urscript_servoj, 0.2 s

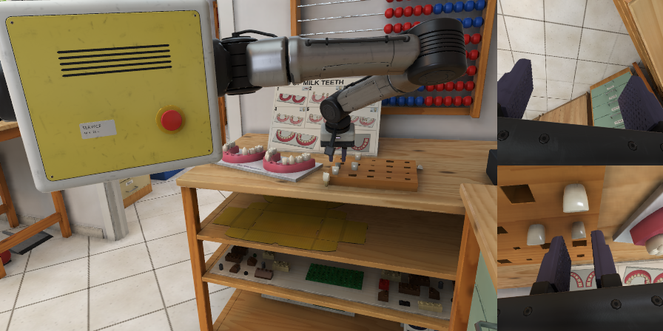R joints 85 123 -114 128 55 -52 53, 208 -592 857, 30 -22 -93, 58 82 0, 26. L joints 108 20 -86 102 109 -96 84, 448 16 1140, 0 0 -100, 0 -100 0, 94. Torso joints 295. Base. Camera -673 17 1196, 89 -32 -32, -36 -93 -6
servoj([1.4877, 2.1431, -1.9914, 2.2288, 0.9638, -0.9061, 0.9216]) # right
rq_move(185) # right
servoj([1.8830, 0.3479, -1.4964, 1.7812, 1.8983, -1.6817, 1.4631]) # left
rq_move(0) # left
set_torso([0.295])
set_base([0.000, 0.000, 0.0000])

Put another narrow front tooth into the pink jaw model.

servoj([1.3762, 2.0992, -1.8955, 2.1503, 1.2361, -0.8455, 0.4159]) # right
servoj([1.8828, 0.3476, -1.4958, 1.7804, 1.8977, -1.6826, 1.4627]) # left
set_base([0.000, 0.000, 0.0001])
